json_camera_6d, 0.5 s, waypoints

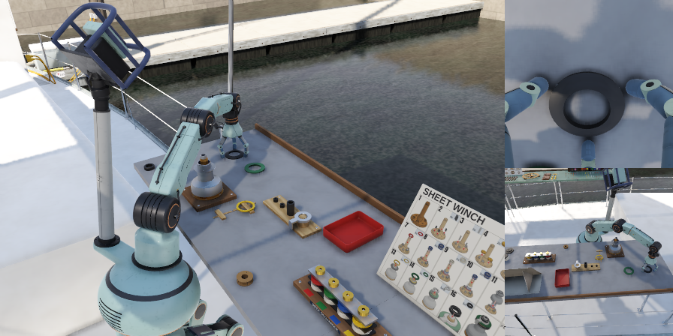R -85 -74 2051, 5 87 50, 86 -29 41, 99, tips 0 -58 147, 47 27 146, -52 29 146. Base. Camera 941, -5 -87 -49
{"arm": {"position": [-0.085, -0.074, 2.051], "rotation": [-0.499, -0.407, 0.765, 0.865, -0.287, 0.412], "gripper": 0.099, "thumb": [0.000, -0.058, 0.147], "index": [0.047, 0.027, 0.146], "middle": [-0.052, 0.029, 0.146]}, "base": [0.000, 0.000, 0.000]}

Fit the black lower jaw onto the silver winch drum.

{"arm": {"position": [-0.085, -0.068, 2.054], "rotation": [-0.499, -0.404, 0.766, 0.865, -0.279, 0.417], "gripper": 0.056, "thumb": [0.000, -0.011, 0.134], "index": [-0.006, -0.003, 0.123], "middle": [0.005, -0.003, 0.124]}, "base": [0.000, 0.000, 0.000]}
